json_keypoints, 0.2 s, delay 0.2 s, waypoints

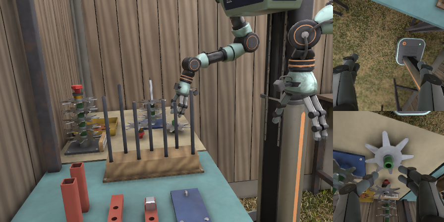R 309 -236 101, 39 1 -92, -4 100 -1, 43, tips 0 -31 145, 12 29 147, -12 29 147. L 202 363 188, 0 0 -100, 0 -100 0, 126, tips 0 75 145, 12 -74 147, -12 -74 147. Base. Camera 755 866 422, -33 -91 -25, -93 36 -5
{"right": {"points": [262.4, -236.7, 212.0, 309.8, -267.1, 101.4, 307.5, -204.2, 101.0], "thumb": [0.0, -30.8, 145.3], "index": [11.5, 29.2, 146.7], "middle": [-11.5, 29.3, 146.6]}, "left": {"points": [202.5, 363.6, 307.6, 202.6, 290.0, 188.0, 202.3, 436.1, 187.3], "thumb": [0.0, 75.1, 145.4], "index": [11.5, -74.1, 146.5], "middle": [-11.5, -74.1, 146.5]}, "base": [0.0, 0.0, 0.000]}

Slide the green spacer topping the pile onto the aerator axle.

{"right": {"points": [263.7, -236.1, 180.8, 310.7, -268.1, 70.4, 309.4, -204.1, 69.8], "thumb": [0.0, -32.2, 145.2], "index": [11.5, 29.4, 146.7], "middle": [-11.5, 29.5, 146.6]}, "left": {"points": [202.5, 363.8, 307.6, 202.6, 290.3, 187.9, 202.3, 436.4, 187.3]}, "base": [-0.2, -0.9, 0.000]}
